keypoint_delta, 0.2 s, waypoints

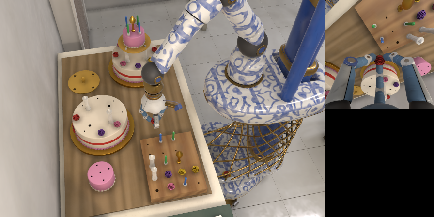R -30 1045 754, 0 100 -1, -76 0 -65, 20, tips 0 -18 146, 16 9 146, -16 9 146. Base. Camera 1217, 0 79 61, 100 0 0

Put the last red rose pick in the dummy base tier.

R482499512483500496515500506t500512495i486492493m515491492 B500500500
